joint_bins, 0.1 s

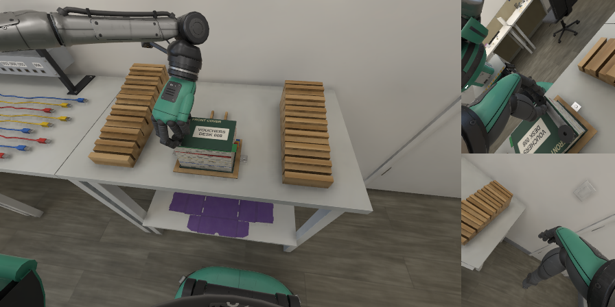R joints 117 105 -84 126 -93 76 -159, 403 -404 257, 1 1 -100, 100 0 1, 96, tips 15 -12 123, 21 106 124, 4 106 125, -13 107 122, -28 104 102. L joints 111 37 -109 91 120 -109 -146, 429 189 125, 0 -1 -100, 95 -31 0, 20, tips 17 -30 125, 25 -65 127, 6 -65 126, -10 -43 56, -22 -42 51. Torso joints 222. Base. Head 8 45. Camera 143 11 463, 59 10 -80, 14 -99 -2

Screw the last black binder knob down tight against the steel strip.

128 128 128 128 128 128 128 255 128 128 128 128 128 128 128 128 128 128 128 128 128 128 128 129 127 126 131 123 128 119 59 128 129 128 128 127 128 128 127 128 128 128 128 128 128 128 129 128 128 128 128 128
